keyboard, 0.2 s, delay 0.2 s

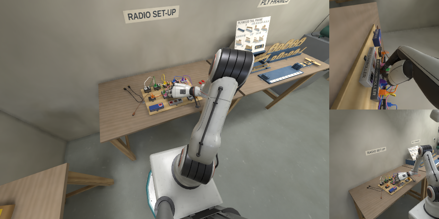R 52 669 649, -39 64 67, -92 -27 -28, 0, tips 12 60 173, 22 86 179, 9 64 89, -15 61 80, -31 60 73. Base. Camera 715, 0 81 59, 100 0 0

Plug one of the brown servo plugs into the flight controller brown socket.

> a1 r4 s2 thumb -2 -13 7 index -3 14 8 middle 0 0 -1 little -1 1 -1
